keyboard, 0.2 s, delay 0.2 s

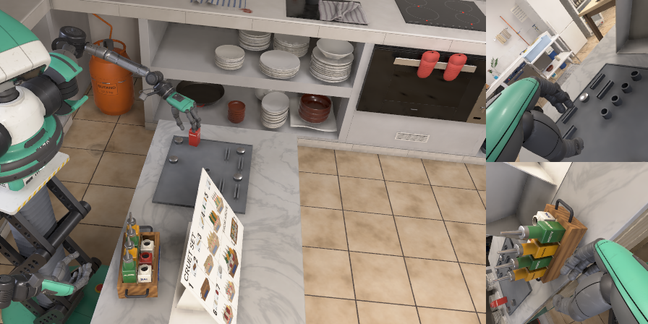R -362 1093 783, 30 7 95, 63 74 -26, 30, tips 15 24 125, 21 70 125, 4 69 125, -12 70 122, -28 72 109. L -117 1063 1394, 29 94 -16, -81 33 48, 45, tips 15 -17 125, 24 -77 126, 7 -78 125, -10 -40 66, -22 -39 59. Base. Camera 1232, 6 66 75, 100 -9 0

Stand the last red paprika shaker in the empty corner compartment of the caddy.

L> d6 f13 w36 q4
